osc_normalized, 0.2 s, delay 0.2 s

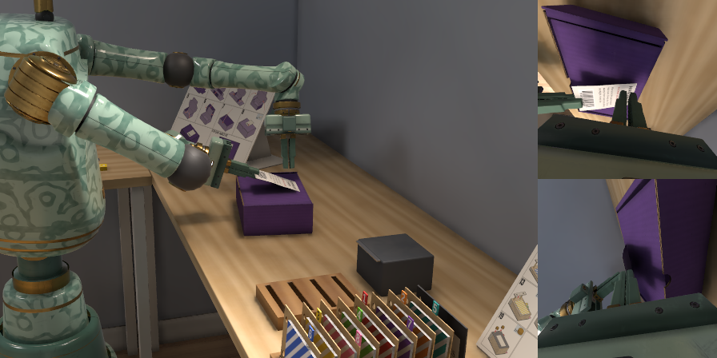R 508 49 116, 95 -11 -31, -30 4 -95, 0. L 603 80 124, -4 -35 -94, 99 -12 0, 5. Base. Camera 161 -1581 647, 22 92 -31, 97 -23 1

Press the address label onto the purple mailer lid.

[-0.017, 0.002, -0.038, 0.006, -0.027, -0.002, 1.00, 0.000, -0.057, -0.072, 0.000, 0.000, 0.000, 0.87, 0.000, 0.000, 0.000]
